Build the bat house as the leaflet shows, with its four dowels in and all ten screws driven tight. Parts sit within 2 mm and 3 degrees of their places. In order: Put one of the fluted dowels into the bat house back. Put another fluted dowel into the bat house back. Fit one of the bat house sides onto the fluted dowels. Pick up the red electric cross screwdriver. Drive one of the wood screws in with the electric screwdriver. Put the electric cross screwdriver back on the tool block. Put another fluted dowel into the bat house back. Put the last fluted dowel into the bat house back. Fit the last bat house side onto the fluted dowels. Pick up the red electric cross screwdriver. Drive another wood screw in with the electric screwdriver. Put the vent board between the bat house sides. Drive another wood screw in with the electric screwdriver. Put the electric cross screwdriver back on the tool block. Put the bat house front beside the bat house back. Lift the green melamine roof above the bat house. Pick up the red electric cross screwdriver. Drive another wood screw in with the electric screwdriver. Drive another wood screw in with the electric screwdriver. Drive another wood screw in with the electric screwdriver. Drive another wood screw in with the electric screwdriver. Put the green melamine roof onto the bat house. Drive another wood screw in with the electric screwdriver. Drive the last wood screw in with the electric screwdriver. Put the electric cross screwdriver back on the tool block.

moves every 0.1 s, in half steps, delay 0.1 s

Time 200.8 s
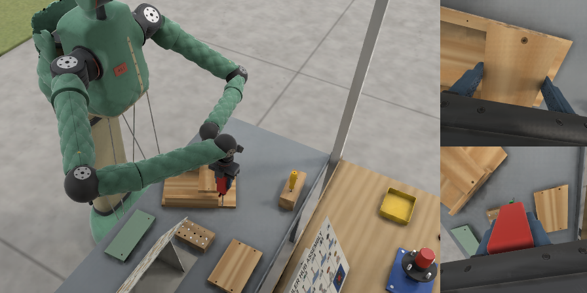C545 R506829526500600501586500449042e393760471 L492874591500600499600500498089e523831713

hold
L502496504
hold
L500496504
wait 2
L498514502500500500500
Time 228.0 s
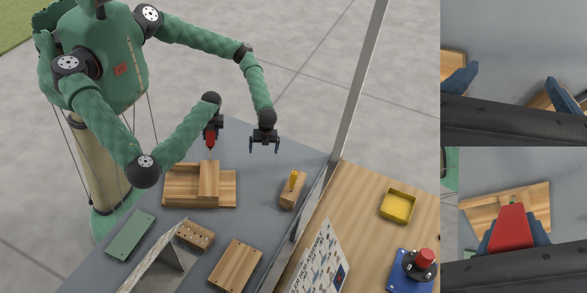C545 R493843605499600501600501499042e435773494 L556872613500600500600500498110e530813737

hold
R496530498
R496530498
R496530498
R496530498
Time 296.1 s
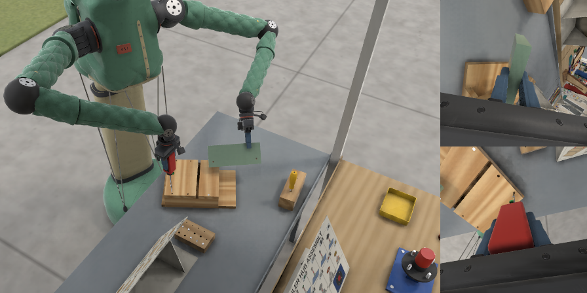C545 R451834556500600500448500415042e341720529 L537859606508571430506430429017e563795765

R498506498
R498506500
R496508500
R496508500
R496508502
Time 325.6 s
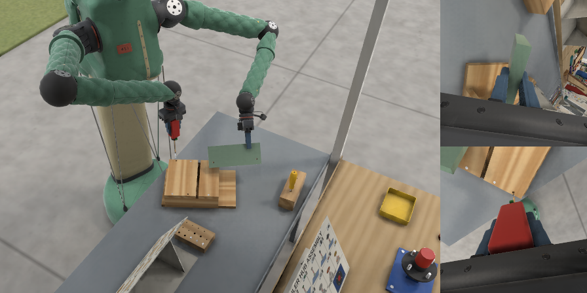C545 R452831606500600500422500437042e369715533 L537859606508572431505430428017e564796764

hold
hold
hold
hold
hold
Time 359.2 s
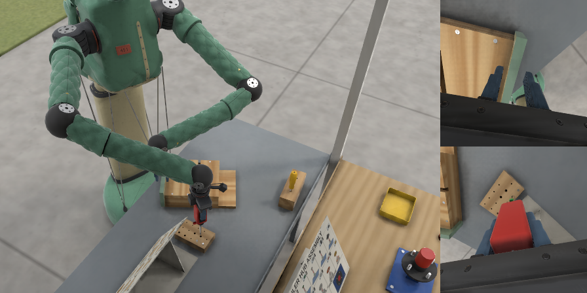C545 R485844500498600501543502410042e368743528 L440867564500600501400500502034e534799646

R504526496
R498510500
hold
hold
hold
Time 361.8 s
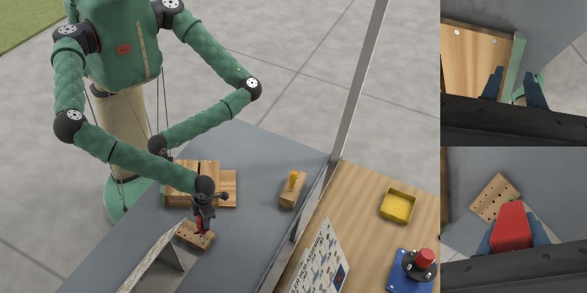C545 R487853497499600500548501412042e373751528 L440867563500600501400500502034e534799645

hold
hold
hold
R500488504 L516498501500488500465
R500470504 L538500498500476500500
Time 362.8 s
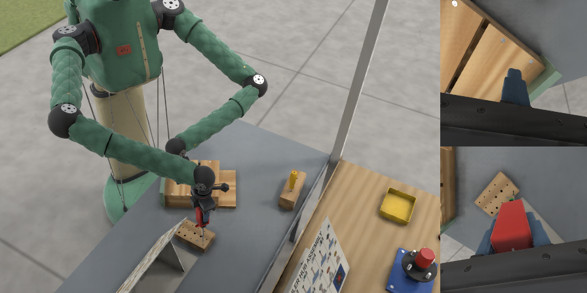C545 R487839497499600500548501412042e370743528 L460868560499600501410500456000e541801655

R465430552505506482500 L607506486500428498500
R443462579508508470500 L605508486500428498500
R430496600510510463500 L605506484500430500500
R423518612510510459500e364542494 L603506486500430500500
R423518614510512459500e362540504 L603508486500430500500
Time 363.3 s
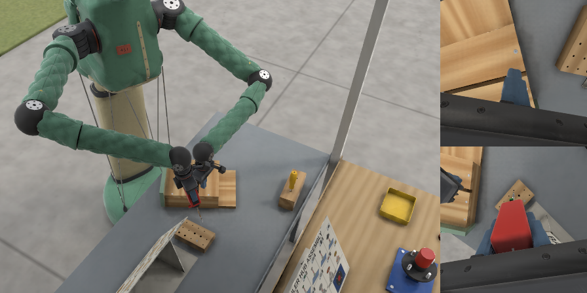C545 R475830515522597505542495409042e345738526 L488871557499600501455500411000e548803667

R425516614511512457500e367546512 L595514488498438498500e505510514
R423520616513512457500e367558518 L583522491500448498500
R423514610513510457500e372556527 L550520495500468498500e490510495
R416518607511510457500e370562536 L522524501500486500500e490518493
R402520594511512455500e357572550 L502520504e490524491
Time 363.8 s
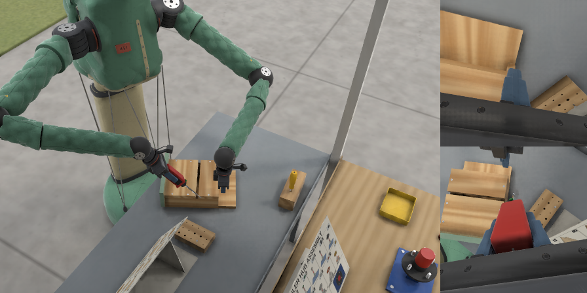C545 R455834543558581509529490405042e307748529 L508876554500600501498501400000e550804673

R392512572513512455500e348562567 L500498500
R377516549513512455500e347546581
R382514527510510459500
R417510515506506470500
R463504510503504486500 L504498502
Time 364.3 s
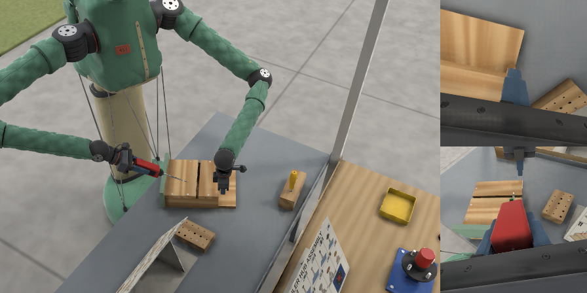C545 R426839555584553508516491402042e266761548 L507877554500600501498501400000e550807673

R492502508502502496500
R496504508502502496500
R491500510500500494500
R487498511500500494500
R487496511
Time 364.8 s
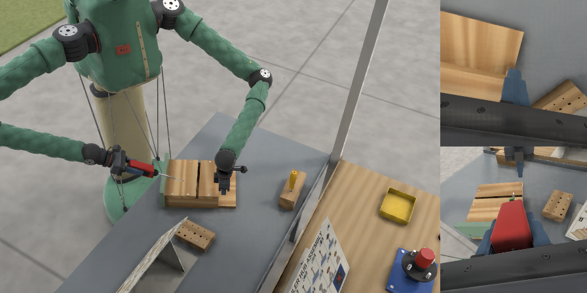C545 R422840555587548508514491401042e259761553 L508878554499600501498501400000e550807673

R489498511500502496500e504498498
R493498510500502494500e500516502 Le491502489
R495498510502502494500e493530510 Le491502487
R492498508e487534515
R488496505500500494500e483530517
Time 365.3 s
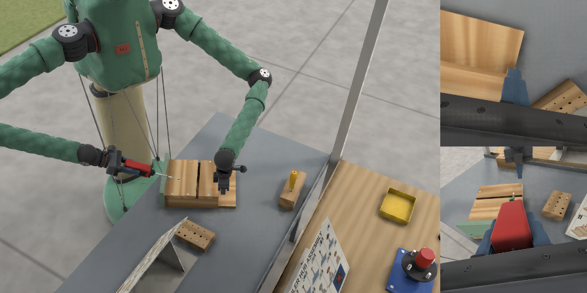C545 R418840556589545508512492401042e255762556 L507877554500600501498501400000e550806673

R488496505e489524513
R490496507500502494500
R490494507
R488496507500502496500
R492494506500502494500
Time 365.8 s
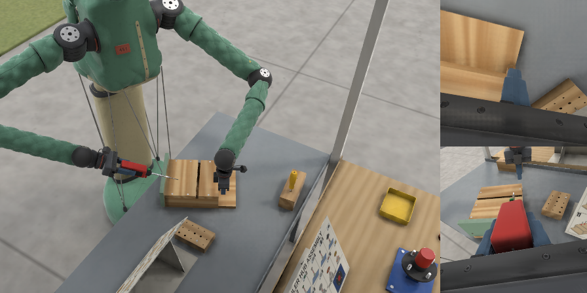C545 R414840555591541507511492401042e249767562 L507877554500600501498501400000e550806673

R492498508
R490498505500502496500
R488494503500502494500
R488496505
R486498505500500494500
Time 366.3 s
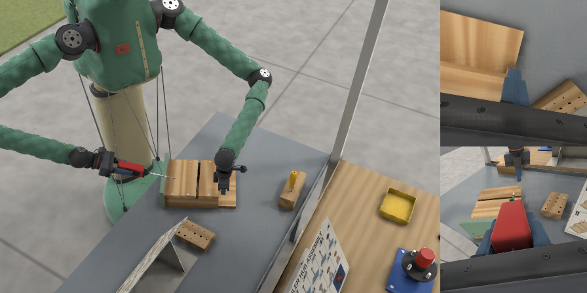C545 R411841556592538506509493401042e245770567 L508877554499600501498501400000e550806673

R486496503500500494500
R484498503502502494500
R484498505
R486498505500502494500
R484498503
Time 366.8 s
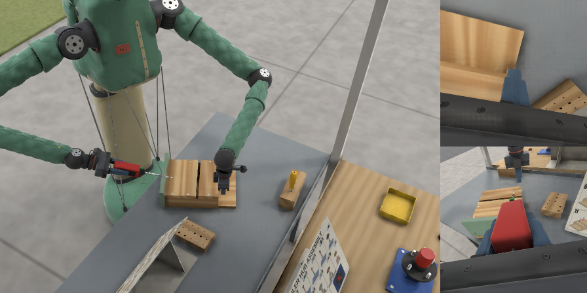C545 R407841556594534506508493401042e241773572 L507877554500600501498501400000e550806673

R482498505500500494500
R482496505500500494500
R482498505502502494500
R482496505502502494500e493504510
R484496505500502494500e498504506
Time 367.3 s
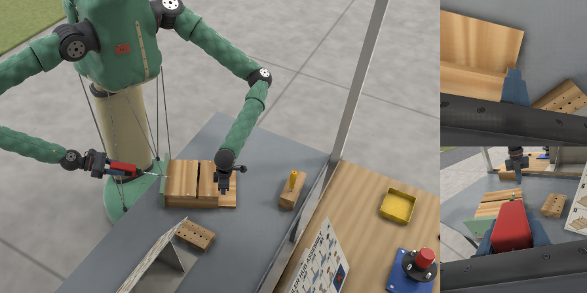C545 R403842556595530505507494400042e237775576 L507877554499600501498501400000e550806673

R484496505e493506510
R482498505500500494500e493510512
R482496505500500494500e493512514
R482496505500502494500e493512514
R482496505500502494500
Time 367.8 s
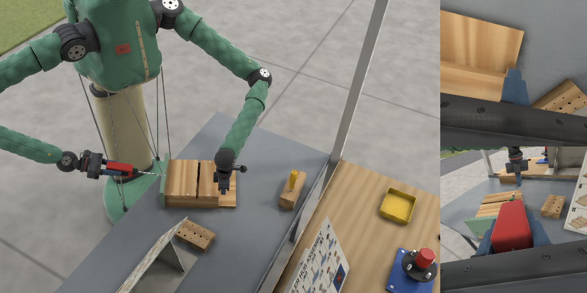C545 R399842556596526505506495400042e235774580 L508877554499600501498501400000e550806673

R480496505502502494500
R476498505502502492500
R472500504501502490500
R468502504501504490500
R468500504503504490500
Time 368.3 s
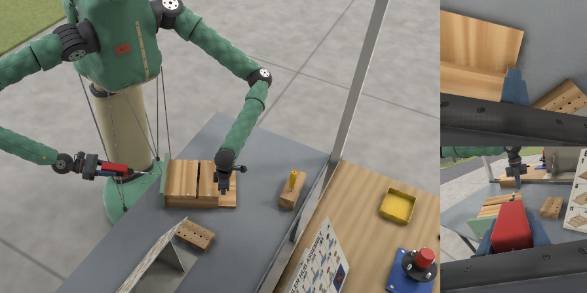C545 R394843556598520503504495400042e231776585 L508877554499600501498501400000e550806673

R470500506503504490500
R470500504501502490500
R470500504503502490500
R470502504503502490500e488528533
R464524504503504486500
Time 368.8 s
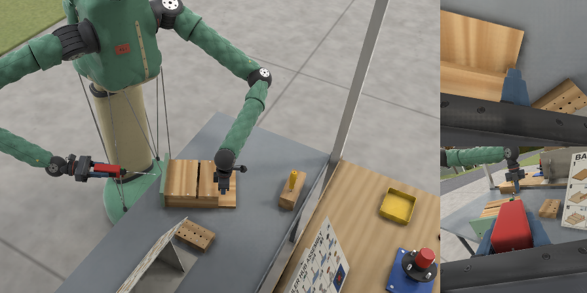C545 R386844556599512501501498400042e226780594 L508877554499600501498501400000e550806673

R448564503503504482500
R450602505503504484500e506606562
R472624504e523620551
R494634504e538618530
R504630502e543602515
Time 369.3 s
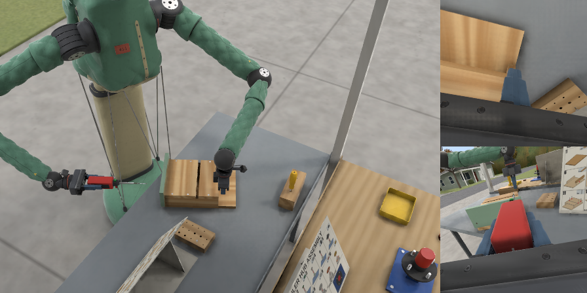C545 R377871556600501499499500400042e227806611 L507877554500600501498501400000e549806673

R512616503e546592507
R528586502e546580501
R536550502e540560494
R534520502e531538490
R522502501
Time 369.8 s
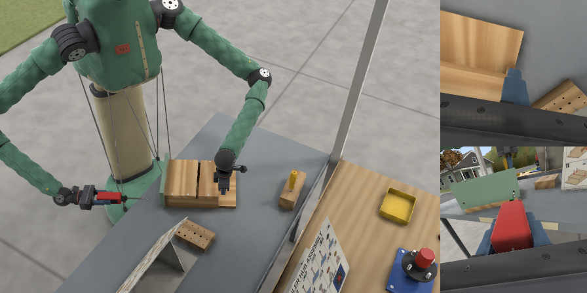C545 R383891556600501498498500400042e235822613 L508877554499600501498501400000e549806673

hold
hold
R500496504
hold
R504494502 L500504504
R508494502 L498514504498500500500
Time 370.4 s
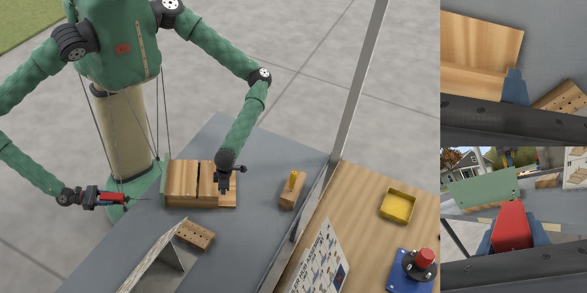C545 R384892556600502498498500400042e237824613 L507877554500600501498501400000e549806673

R512492503 L496530504
R512492503 L496546504
R508494500 L498556502
L498558502
R502494502 L496550502
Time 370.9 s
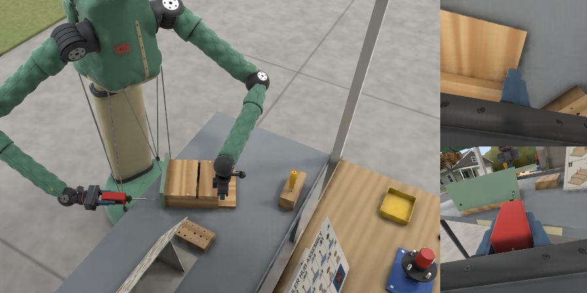C545 R387891556600502498498500400042e238825612 L507889554499600500498500400000e547811673

L496538504
L494522504
L492510506
L492500504
hold
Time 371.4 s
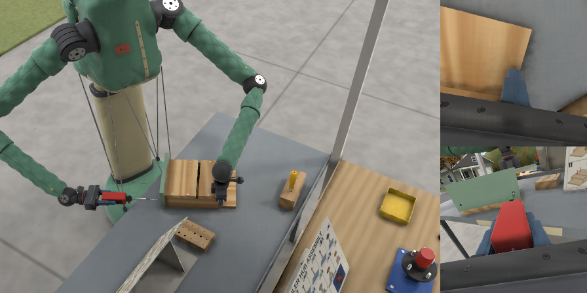C545 R387891556600502498498500400042e238825612 L505896554500600500498500400000e544815672

hold
R502496502
R506496502
R510496503
R512496503
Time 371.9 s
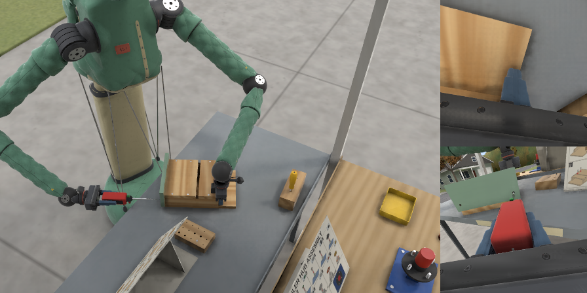C545 R388891556600502498498500400042e238826612 L505896554500600500498500400000e544815672

R512494503
R512494503
R512496503
R512496503
R512496503
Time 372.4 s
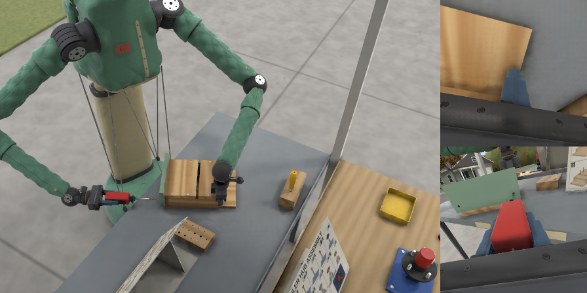C545 R391891556600502498498500400042e240827611 L505896554499600500498500400000e544815672

R512494503
R512496503
R512496503
R512496503
R512494501
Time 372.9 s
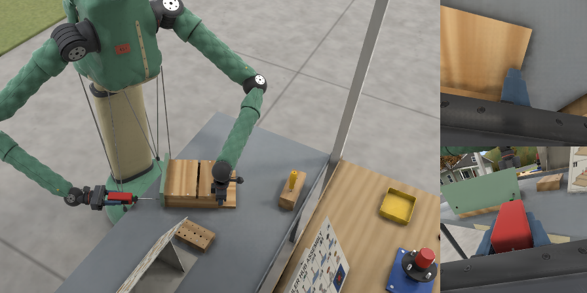C545 R394891556600502498498500400042e241829611 L505896554499600500498500400000e544815672

R500496502 L500496502
hold
hold
R502494502
hold
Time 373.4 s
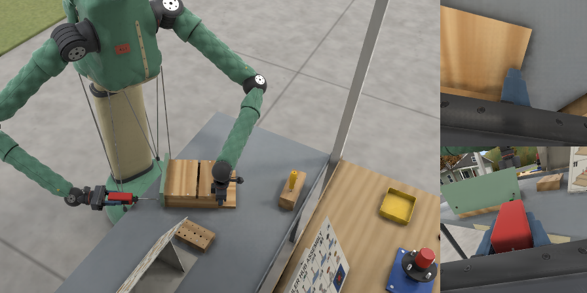C545 R394891556600502498498500400042e242830611 L505896554500600500498500400000e544815672

hold
hold
R506494502
R510494503
R516494503
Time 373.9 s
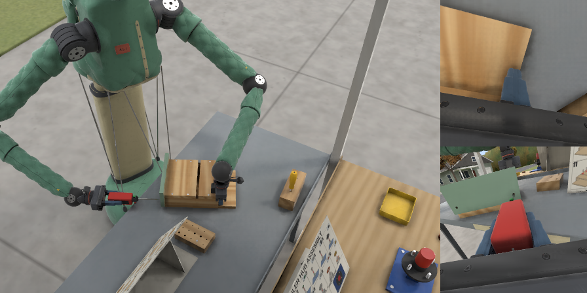C545 R394891556600502498498500400042e242830611 L505896554500600500498500400000e544815672

R520494503
R524494501
R524494503
R524494503
R524494505
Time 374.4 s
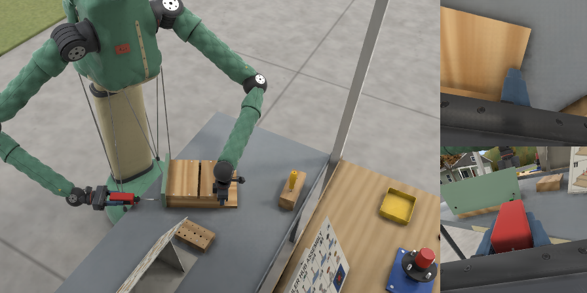C545 R396891556600502498498500400042e243831610 L507896554499600500498500400000e545815673

R524494503
R526494506
R526494506
R526494506
R526494506
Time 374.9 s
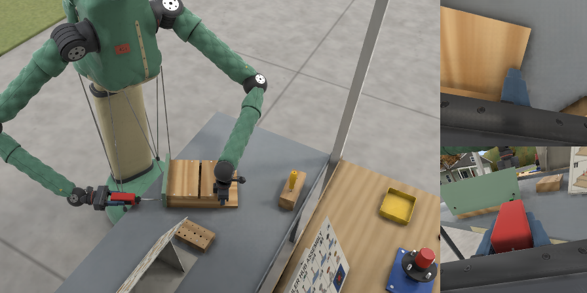C545 R397891556600502497497499400042e243832611 L507896554499600500498500400000e545815673

R528494506
R528494506
R528494506
hold
R528494506
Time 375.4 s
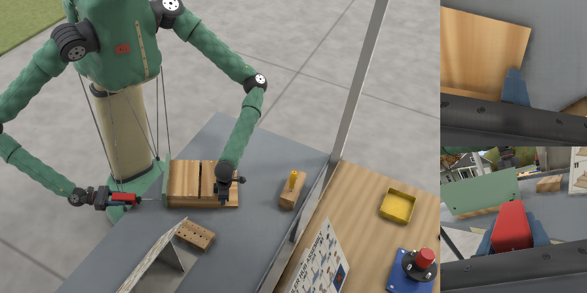C545 R398891556600501497497499400042e244833611 L508896554499600500499500400000e545815673

R528494506
R528494506
R528494506
R530494506
hold
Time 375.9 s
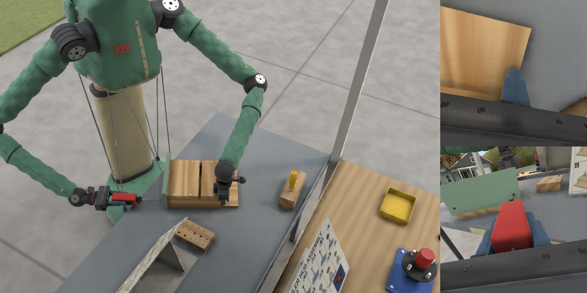C545 R399891556600501497497499400042e244833611 L508896554499600500499500400000e545815673

hold
hold
hold
hold
hold
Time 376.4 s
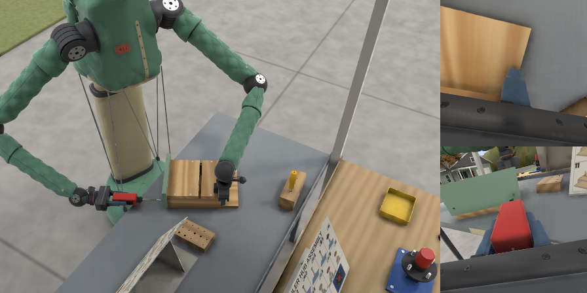C545 R399891556600501497497499400042e245833611 L508896554499600500499500400000e545815673

hold
R526494506
R528494506
R528494506
R530494506
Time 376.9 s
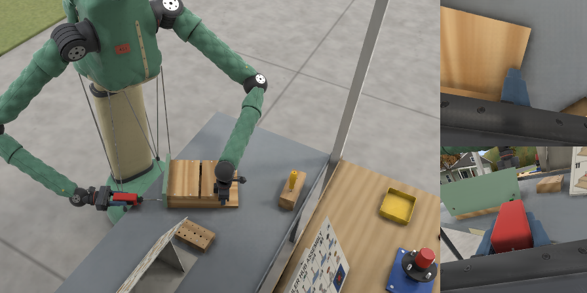C545 R400891556600501497497499400042e245834610 L508896554499600500499500400000e545815673

hold
hold
R528494506
R530494506
hold
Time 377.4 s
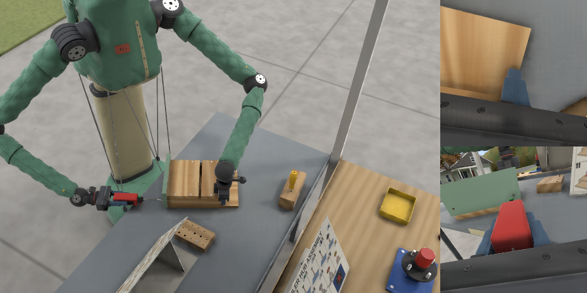C545 R400891556600501497497499400042e245834610 L508896554499600500499500400000e545815673

hold
R530494506
hold
hold
R530494506
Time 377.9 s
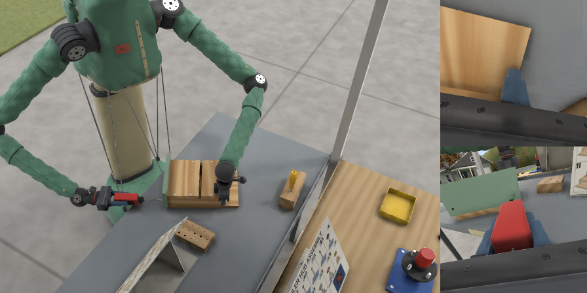C545 R401891556600501497497499400042e246834610 L508896554499600500499500400000e545815673

hold
hold
hold
R530494506
hold
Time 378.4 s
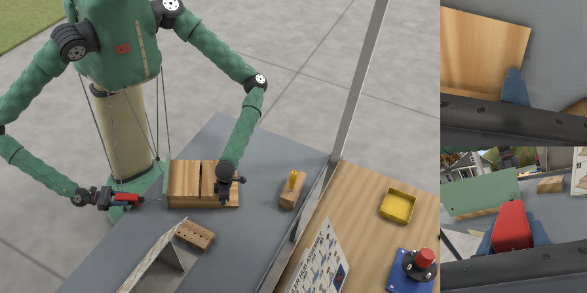C545 R401891556600501497497498400042e246834610 L508896554499600500499500400000e545815673

hold
hold
R528494506
R530494506
hold
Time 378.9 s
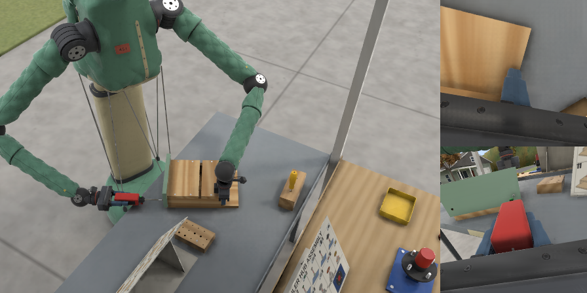C545 R402891556600501497497498400042e246835610 L508896554499600500499500400000e545815673

hold
hold
R530494506
hold
hold
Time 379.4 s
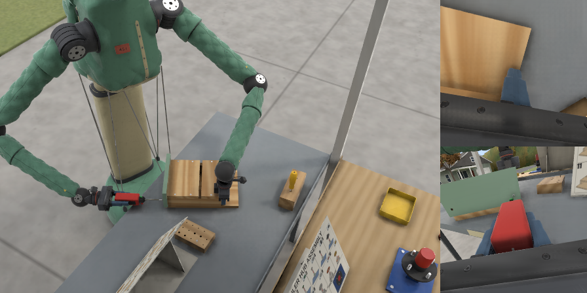C545 R402891556600501497497498400042e246835610 L508896554499600500499500400000e545815673

hold
hold
R530494506
hold
hold
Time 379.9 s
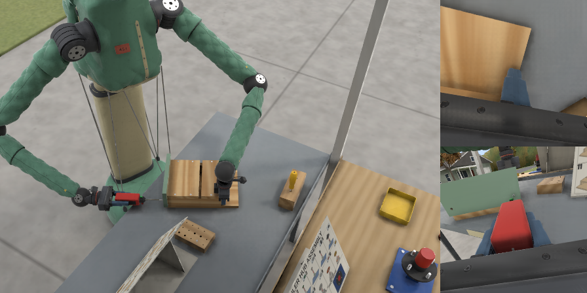C545 R402891556600501497497497400042e247835610 L508896554499600500499500400000e545815673

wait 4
R514492507
R494492506
R464488506
R442474507 L486498503
R450430505 L502496504
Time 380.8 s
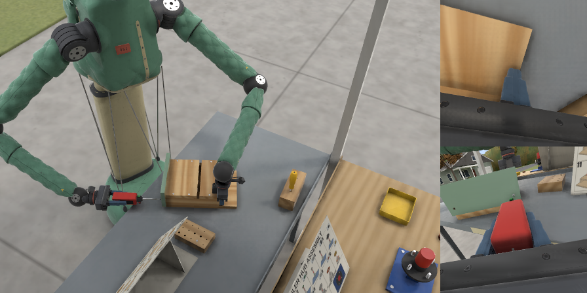C545 R396889556600502499499500400042e242830611 L506896554499600500498500400000e545815672

R476390505e459430480 L516490505
R496362502e464420466 L518468505
R504360502e470420464 L512446503
R516360503496496502500 L506432500
R526370506492492506500 L502436502
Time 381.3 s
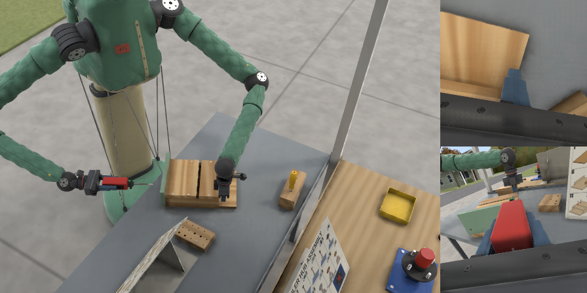C545 R393861556600502498498500400042e233813607 L508889554500600500498500400000e547812673

R534408504490490507500 L500454502
R538454504489490509500e522468435 L500478504
R540478504489488509500e530486440 L500490504
R540482504489488511500e532486440 L500490502
R540482504489488511500e531484442 L500488502
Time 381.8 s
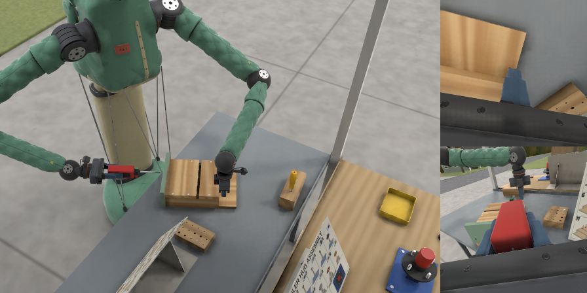C545 R402845557599511507508491401042e234798592 L508881554500600500498500400000e549809674

R540482504489488511500e535486442 L500490504
R536486506489490511500e535486446
R536490504487490511500e537494450
R536494504489490511500e537500454
R536494504489488509500e539502454
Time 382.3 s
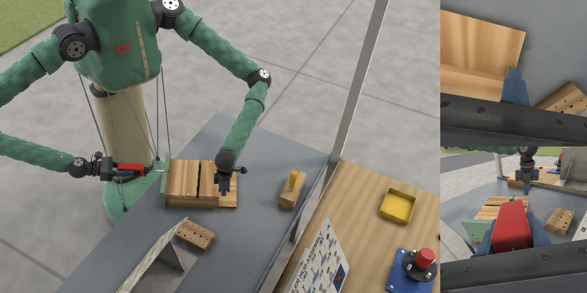C545 R412843557596522515519483403042e241793579 L508880554500600500498500400000e549808674

R536494504489488509500e541508458
R536494504489490511500e540512462
R536494504489490511500e540514464
R546494505487486513500e554526459
R562494504483482517500e571544454
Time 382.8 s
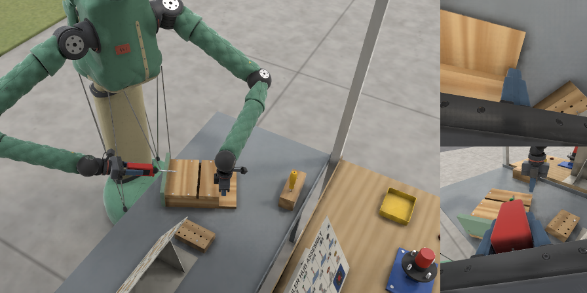C545 R422843558592534522531476408042e250793569 L508880554500600500498500400000e549808674

R574494504479480521500e587564455
R582494501477476525500e603578456
R587494493474474529500e621570447
R593492485470470530500
R594492469466468534500
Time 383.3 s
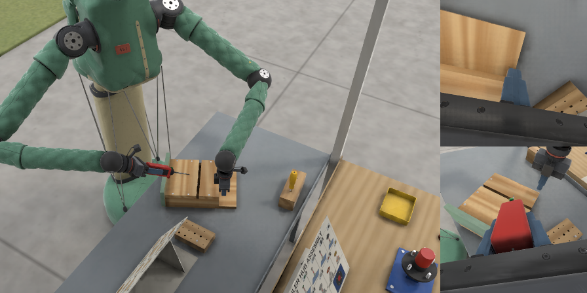C545 R442843557576558531555469423042e272806557 L508880554500600500498500400000e549808674

R585490443466464536500
R577488416464462538500
R568486394462462540500
R561486385462462540500
R559484377462460540500
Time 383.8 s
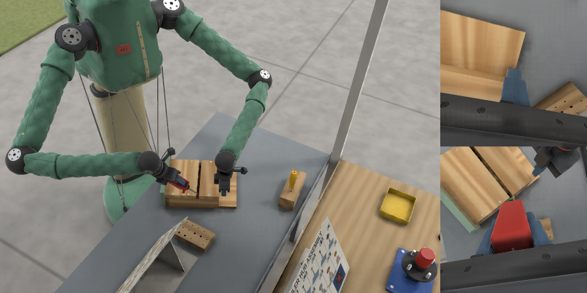C545 R463842537541587527586473456042e311806540 L508880554500600500498500400000e549808674

R559484377462460540500
R557484381462464538500
R550496395466468534500
R537520422474474527500
R521536453485484515500
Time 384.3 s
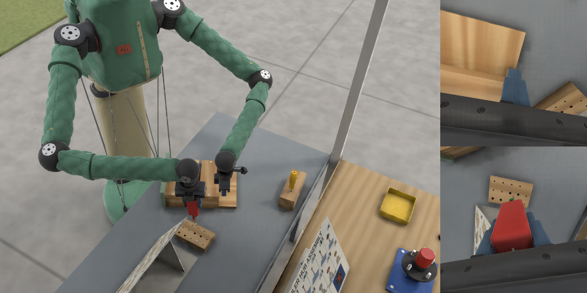C545 R478841507504600504600496492042e348790530 L508880554500600500498500400000e549808674

R505534480492492506500
R496524496
hold
hold
hold
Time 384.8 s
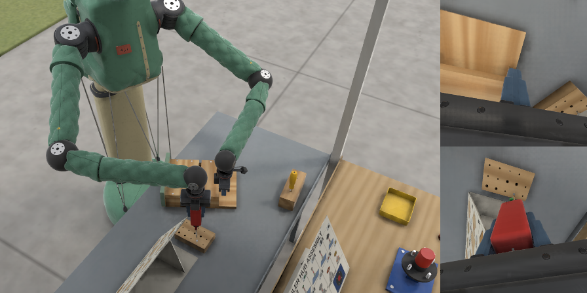C545 R480847502499600499600501498042e356789531 L508880554500600500498500400000e549808674

hold
hold
R502504500
R500514498
R500518500
